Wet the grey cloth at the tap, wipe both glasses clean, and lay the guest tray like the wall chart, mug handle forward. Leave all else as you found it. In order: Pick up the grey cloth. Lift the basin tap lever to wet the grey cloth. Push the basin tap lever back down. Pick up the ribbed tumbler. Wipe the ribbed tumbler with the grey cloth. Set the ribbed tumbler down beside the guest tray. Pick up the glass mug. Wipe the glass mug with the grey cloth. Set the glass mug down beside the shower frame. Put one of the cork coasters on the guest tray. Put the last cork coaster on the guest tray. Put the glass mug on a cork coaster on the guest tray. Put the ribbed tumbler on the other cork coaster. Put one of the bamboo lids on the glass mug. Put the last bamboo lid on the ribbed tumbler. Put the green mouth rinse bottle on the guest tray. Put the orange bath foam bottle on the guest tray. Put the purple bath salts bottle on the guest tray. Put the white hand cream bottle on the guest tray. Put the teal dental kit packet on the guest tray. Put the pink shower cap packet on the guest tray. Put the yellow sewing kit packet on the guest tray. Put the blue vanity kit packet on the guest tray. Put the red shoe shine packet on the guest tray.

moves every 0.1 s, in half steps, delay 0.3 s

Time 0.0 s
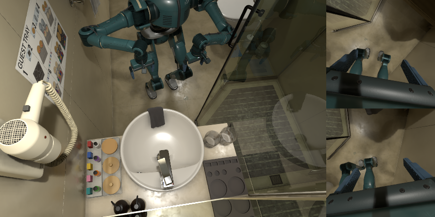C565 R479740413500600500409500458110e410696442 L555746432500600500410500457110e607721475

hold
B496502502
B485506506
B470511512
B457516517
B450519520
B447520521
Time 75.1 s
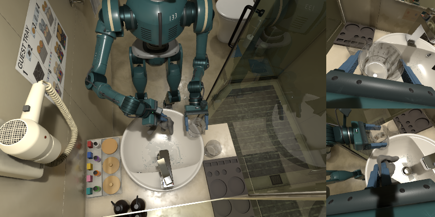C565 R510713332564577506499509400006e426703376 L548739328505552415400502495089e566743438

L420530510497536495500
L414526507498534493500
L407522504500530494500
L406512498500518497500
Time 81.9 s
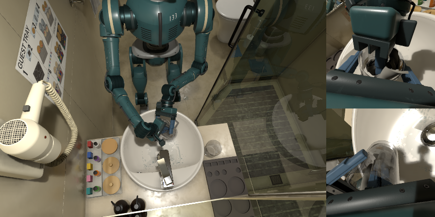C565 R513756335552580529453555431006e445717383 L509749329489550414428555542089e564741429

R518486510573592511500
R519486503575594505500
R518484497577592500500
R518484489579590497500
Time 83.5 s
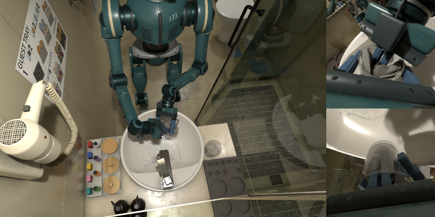C565 R519752334580558517456537582006e447728394 L510748328490549414429557541089e564741429

R501496474583584506500
R497498473577588509500
R493500475577588512500
R487500478573582513500
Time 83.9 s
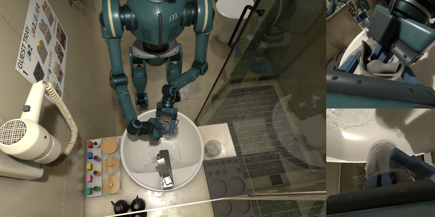C565 R519752331582556510484506598006e447729395 L510748328490549413429557541089e564741429

R483488483547556507500
R479474490516526500500
R475464492
R478462492494500495500
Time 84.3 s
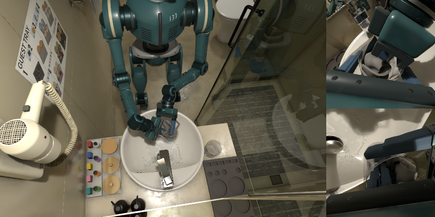C565 R517753328576565494541459581006e450732400 L510748328490549413429558541089e564740428

R494466498467470490500
R508472507437440485500
R514478515422422483500
R516482522420418486500
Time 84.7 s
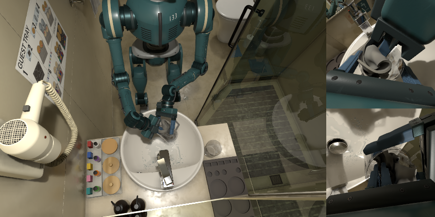C565 R513748327576564492542461582006e449733400 L510748327490548413428557540089e564740428

R510486525417418492500
R506492529416416496500
R499498531418416500500
R496502529425420504500
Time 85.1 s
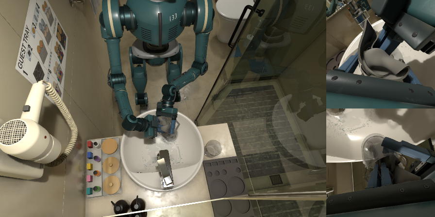C565 R515745331583556506486511598006e444731397 L510748328490549413428557540089e564741429

R497500519454448505500
R501498511485478502500
hold
hold
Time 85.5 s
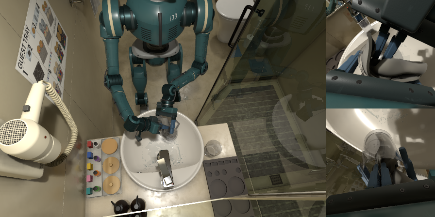C565 R514746336575564518439556556006e441727392 L510749329490550414428556541089e564741429

hold
R498504511470460503500
R490512515440424508500
R482516511430408508500
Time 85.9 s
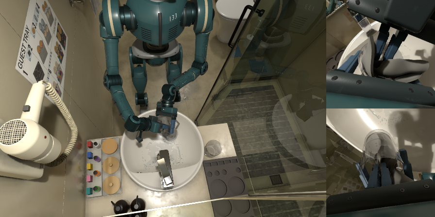C565 R513746336573565519436557552006e440726391 L510749329490550414428556541089e564741429

R480516504432406505500
R481516497432404499500
R482516490432404496500
R483514486429406494500
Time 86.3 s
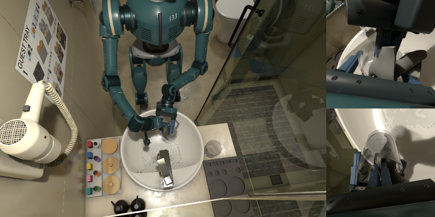C565 R511748337559577525423563488005e439722387 L509749329490550414428556541089e564741429

R486510485433414492500
R488506489457446494500
R491506495
hold
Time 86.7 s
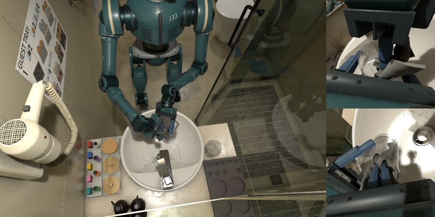C565 R508750334547586519461540417005e437717383 L509749329489550414428556542089e563741429

hold
hold
hold
hold
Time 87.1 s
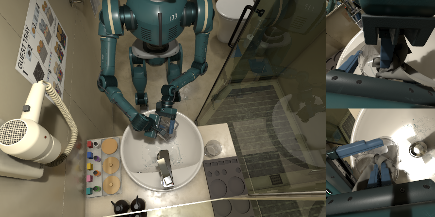C565 R508751333547587516475530408006e436716382 L509749329489550414428556542089e563741429

R492504491467466498500
R493502481434430493500
R494500476419418493500
R497500476416420493500
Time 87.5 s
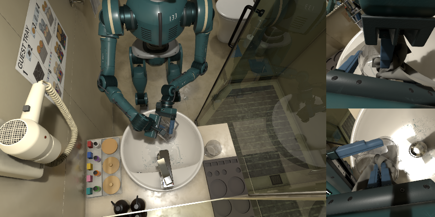C565 R508751333546587515478528407006e436716382 L509749329489550414428556542089e563741429

R501496474413420496500
R503490476412420495500
R507486480413420493500
R510482482414420492500
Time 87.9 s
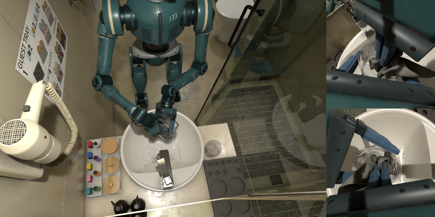C565 R509750329550586493537472411006e429717384 L509749328489550414428556541089e563741428

R511482488421420490500e464492508
R512480492428424488500e470486501
R514490493451446489500
R516508490478474494500
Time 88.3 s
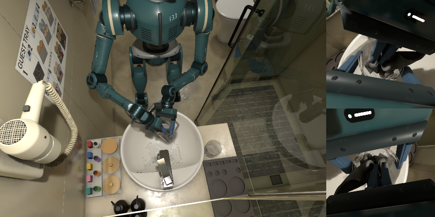C565 R512748328564574479570432477006e421718388 L509748327490549413428557540089e563740428

R522518490495492496500
R522522490500498497500
R509520489520522501500e533522508
R493516486550556506500e533524510
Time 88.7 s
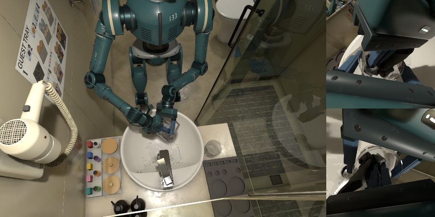C565 R516750328574565485567428518006e419717388 L510748327490549413428557540089e563740428

R484514488570576511500e531510501
R478516494582582513500
R477516499586584514500
R479516506589582514500
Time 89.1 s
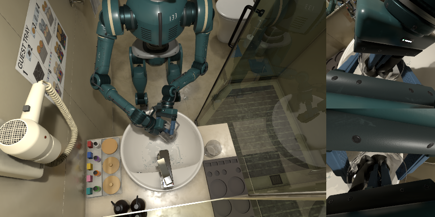C565 R517754327568571484569430484006e425721389 L510749328489549414428556541089e564740428

R481514513592580514500
R484512518592580514500
R489510519589582514500
R493506520588584515500
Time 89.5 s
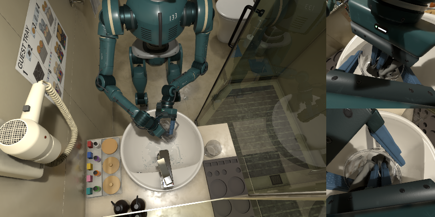C565 R514756328554584497543469415006e432719386 L509749328489550414428556542089e564740429

R496504520585584515500e525490490
R500502521583582517500
R503498521581584517500
R507496522581588517500
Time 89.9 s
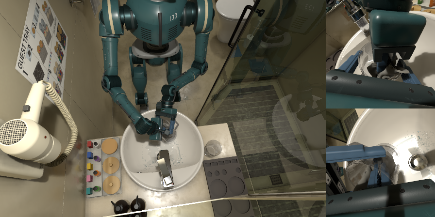C565 R513756332550584519485530406005e441717383 L509750329489551415428555542089e563740429

R513494519579590516500
R515490513576592513500
R518486507574592509500
R518484500575592502500
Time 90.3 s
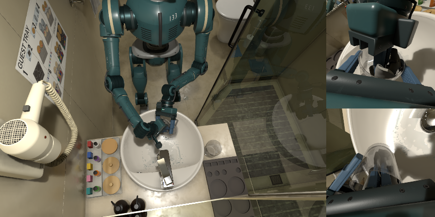C565 R514755336557576531434564461005e444717383 L509749329489550414428556542089e564741429

R519484493578590499500
R517486486581590496500
R513488479582588497500
R508490475585584500500e506520524
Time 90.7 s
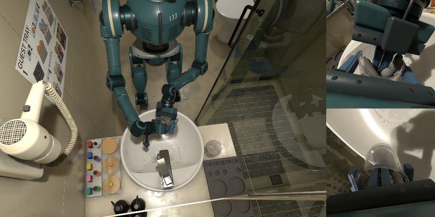C565 R518753336572565525432558544005e445723388 L510749329490550414428556541089e564741429

R505492473584584501500
R500496473581586507500
R494500473577588512500e520518528
R490502475578590515500e529514525
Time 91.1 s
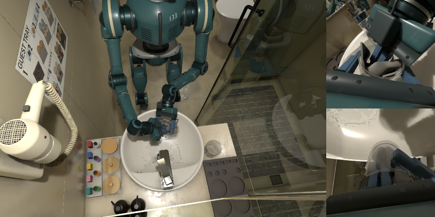C565 R519752332582556511478513597005e446729394 L510748328490549413429557541089e564741429

R486494483559568512500
R481476489526534504500
R478466492506514500500
R477462493500506497500
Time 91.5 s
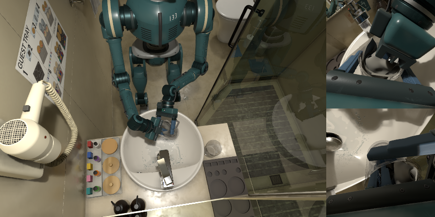C565 R517753328577564494539461584005e450732400 L510748328490549413429557540088e564740428

R487464497478482492500
R505468504447450485500
R515476513428426482500
R517480520421418484500
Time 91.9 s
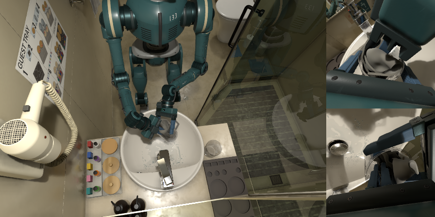C565 R513748327575565492545459580005e449733400 L510748328490548413428557540088e564740428

R512486516440438487500
R508490509471470493500
R506490505493492496500
R506492502
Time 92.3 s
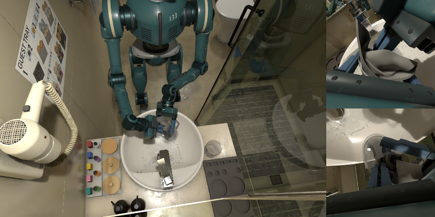C565 R515745330583556503494504600005e445731398 L510748328490549413428557540088e564741429

hold
R505492510479478497500
R506494521443446501500
R502498528424424502500
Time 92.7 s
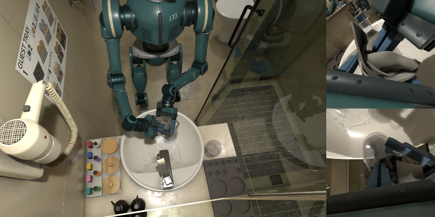C565 R515745331583555505487510599005e444731397 L510748328490549413428557540088e564741429

R498502533421416505500
R493506529424412508500
R490510523427408511500
R484516515431406509500
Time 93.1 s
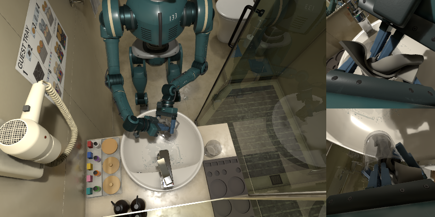C565 R514745334578561514450546573005e442729394 L510749329490549414428556541088e564741429

R482518508431406506500
R480518501432404502500
R481516494432406499500
R484514488430406495500
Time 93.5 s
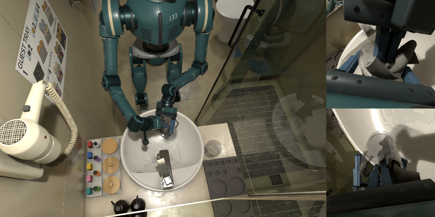C565 R511748337561576524422563497005e439722387 L509749329490550414428556541088e564741429

R486510483427408492500
R487508481424410492500
R490506478424414492500
R491502476420416494500
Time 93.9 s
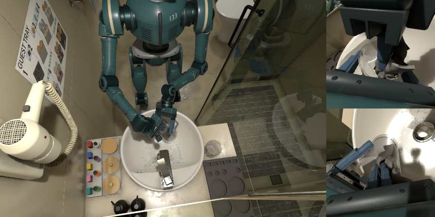C565 R508750335548585519455543422005e437717383 L509749329489550414428556542088e563741429

R495500475416418496500
R498496475413420496500
R501490474413420496500
R506486478415420495500
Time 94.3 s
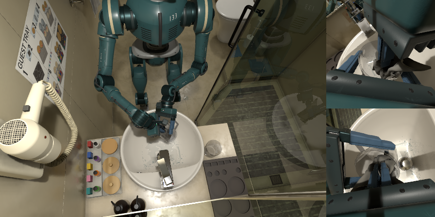C565 R508751331548588501517492402005e432716383 L509749328489549414428556541088e563741429

R511482481414418492500
R513480488419418490500
R514478493424418490500e470490503
R508482494453450493500e479484497
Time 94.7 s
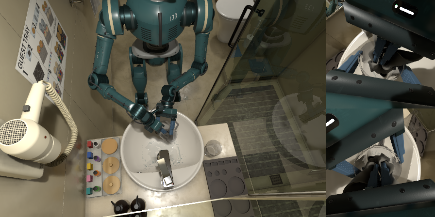C565 R510749328558580481564442449006e423717386 L509748327490549413428557540088e563740428

R494488489504512498500
R482494487546558503500
R478500489563578507500
R475502492568584507500
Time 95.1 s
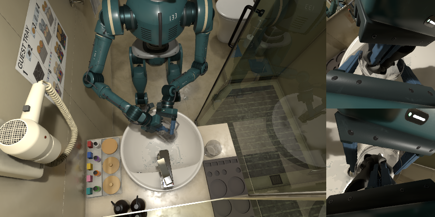C565 R512748328570569481571430505006e417716388 L510748327490548413428557540088e563740428

R473502498571584506500
R473502503571584506500
R476502509571584506500
R479496509569576499500
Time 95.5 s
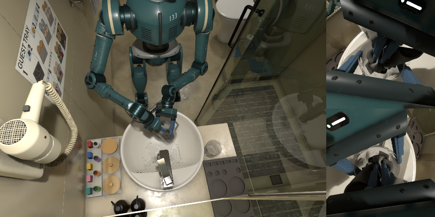C565 R509748328556581481557446438006e420715386 L509749328489549414428556541088e563740428

R485482505560558486500
R487472502551542475500
R489466501546536471500
R482458500535526475500
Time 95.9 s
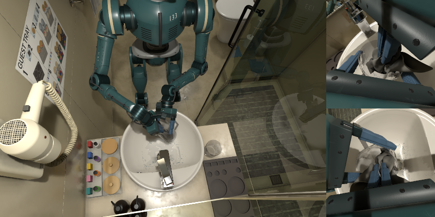C565 R506747331548587496512489401005e426715384 L509749328489550414428556542088e563740428

R463442500512506486500
R448428502491492495500
R445422508489488498500
R455436512496492499500e460472494
